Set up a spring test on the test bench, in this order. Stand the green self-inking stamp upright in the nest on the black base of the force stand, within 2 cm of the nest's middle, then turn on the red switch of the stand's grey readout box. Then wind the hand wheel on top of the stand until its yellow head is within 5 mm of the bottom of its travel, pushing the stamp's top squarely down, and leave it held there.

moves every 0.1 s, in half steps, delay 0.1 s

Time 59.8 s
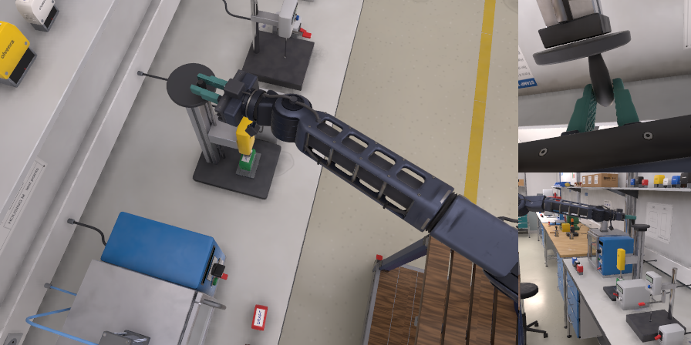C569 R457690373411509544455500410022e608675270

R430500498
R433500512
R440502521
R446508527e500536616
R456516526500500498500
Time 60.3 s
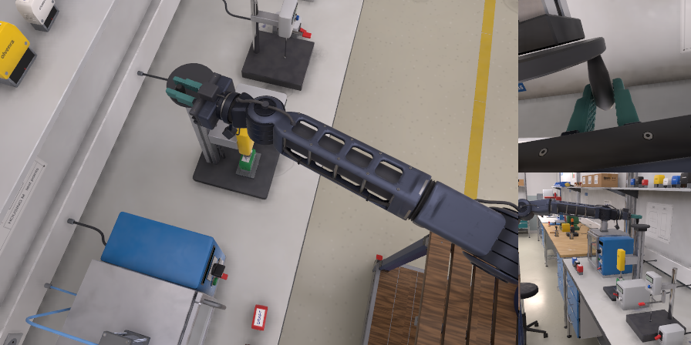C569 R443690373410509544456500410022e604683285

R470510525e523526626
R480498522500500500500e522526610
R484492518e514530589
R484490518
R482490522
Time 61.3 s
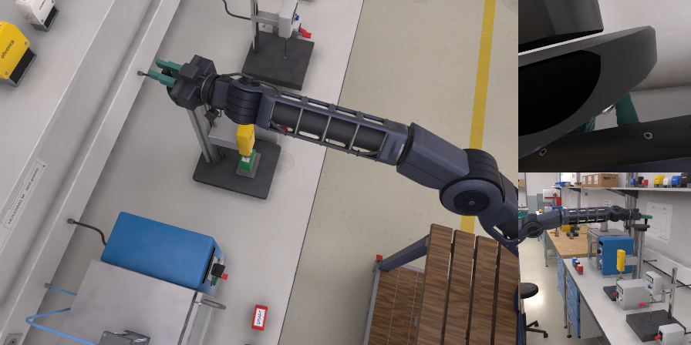C569 R434689386411509544456500410022e603705319

R513504555
R526504546
R539502537
R550502524
R558502515
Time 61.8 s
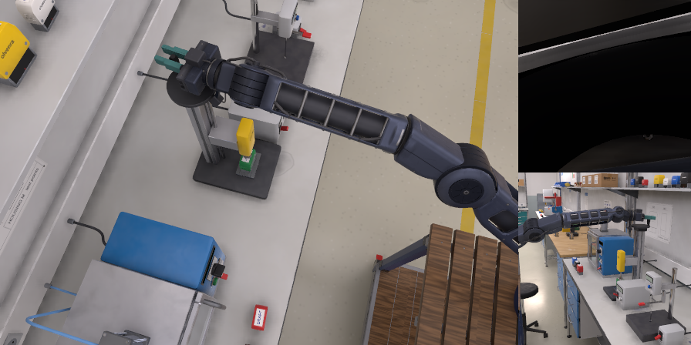C569 R439689395411508544456500410021e607704324

R558502503
R554506493500498498500
R551504487
R547504482
R546500478
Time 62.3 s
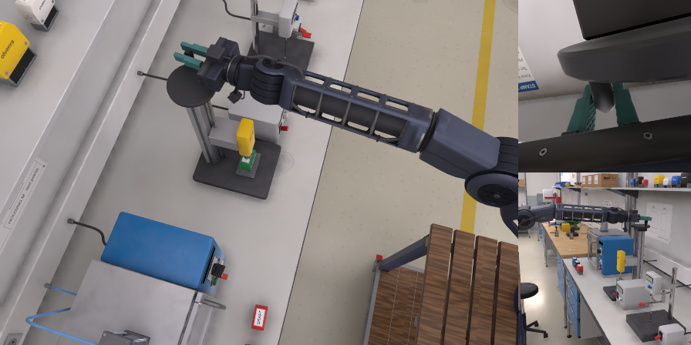C569 R451690396410508543456501410022e614685313

R544498472
R545498462
R546498452
R543498442500500500500
R536498436
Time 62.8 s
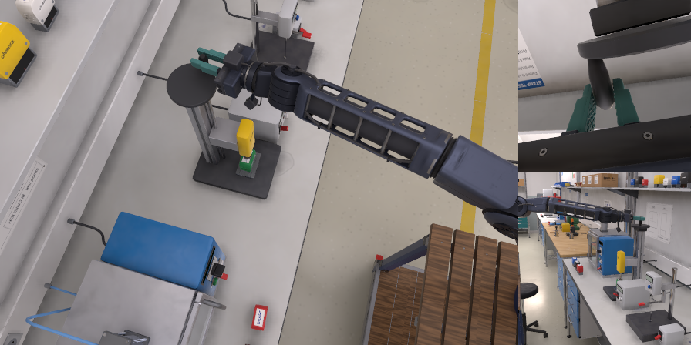C569 R461690389411509544456500410022e615674293

R523498438
R513498439
R501498444
R489498447
R474498454
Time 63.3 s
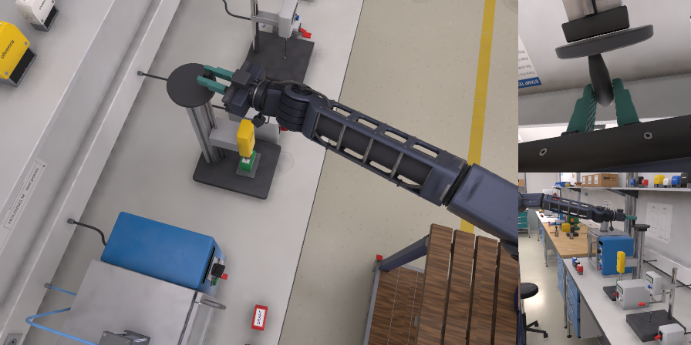C569 R462690377411509544456500410022e616669280

R458498462
R445498471
R434500482
R432500500
R425502511
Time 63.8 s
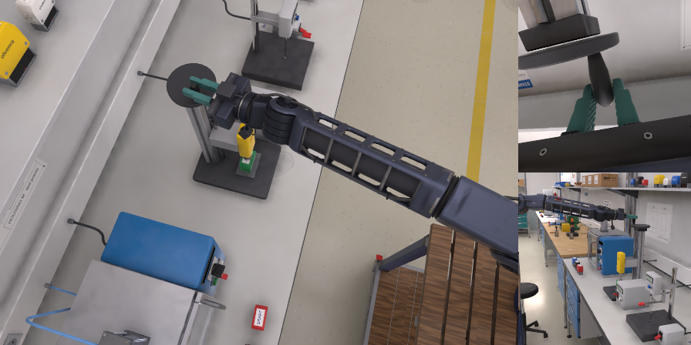C569 R450689372411509544456500410022e611675280

R428502525
R433502536
R438502546
R447502553
R459500556
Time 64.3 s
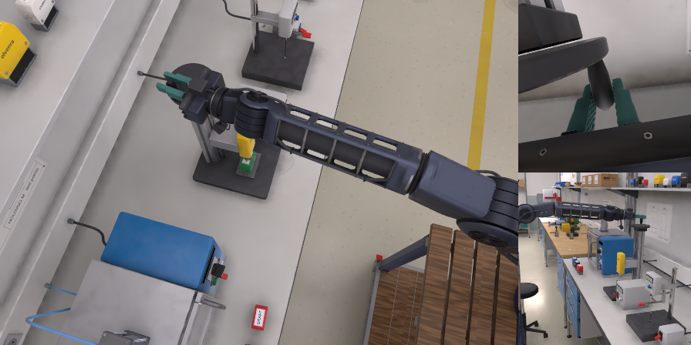C569 R438690378411509544456501410022e605689302

R469500553
R478500542
R487502537
R494502523
hold
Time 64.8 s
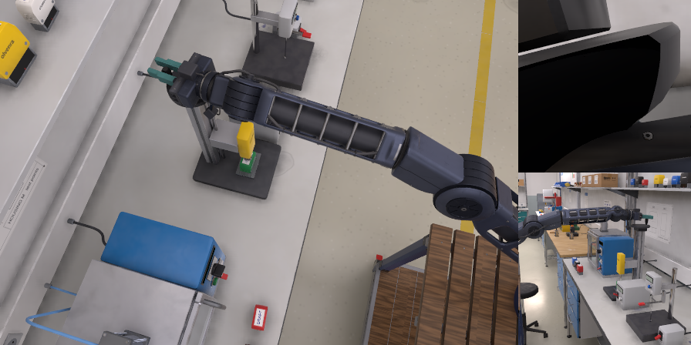C569 R434689386411509544456500410022e602704316

hold
hold
hold
R500500500
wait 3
R500500500500500500528
hold
hold
